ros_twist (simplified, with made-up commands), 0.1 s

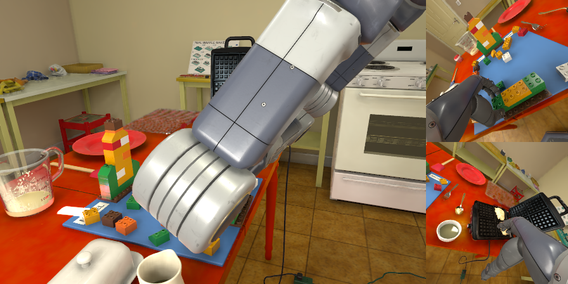R 417 -344 240, 0 0 -100, 100 0 0, 96, tips 15 -12 123, 21 106 124, 4 106 125, -13 107 122, -28 104 102. L 329 121 48, 1 0 -100, -94 -34 -1, 25, tips 14 -27 124, 23 -66 125, 5 -67 124, -11 -43 56, -22 -42 51. Base. Camera -2 584 414, 58 -73 -35, -79 -62 -2

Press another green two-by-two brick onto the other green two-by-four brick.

right_twist: {linear: {x: 0.000, y: 0.000, z: 0.000}, angular: {x: 0.00, y: 0.00, z: 0.00}}
right_gripper: {position: 0.096}
right_thumb: {thumb_x: 0.000, thumb_y: 0.000, thumb_z: 0.000}
right_index: {index_x: 0.000, index_y: 0.000, index_z: 0.000}
right_middle: {middle_x: 0.000, middle_y: 0.000, middle_z: 0.000}
right_ring: {ring_x: 0.000, ring_y: 0.000, ring_z: 0.000}
right_little: {little_x: 0.000, little_y: 0.000, little_z: 0.000}
left_twist: {linear: {x: 0.002, y: -0.001, z: 0.008}, angular: {x: 0.00, y: 0.00, z: 0.00}}
left_gripper: {position: 0.010}
left_thumb: {thumb_x: 0.000, thumb_y: 0.000, thumb_z: 0.000}
left_index: {index_x: 0.000, index_y: 0.000, index_z: 0.000}
left_middle: {middle_x: 0.000, middle_y: 0.000, middle_z: 0.000}
left_ring: {ring_x: 0.000, ring_y: 0.000, ring_z: 0.000}
left_little: {little_x: 0.000, little_y: 0.000, little_z: 0.000}
cmd_vel: {linear: {x: 0.000, y: 0.000}, angular: {z: 0.00}}
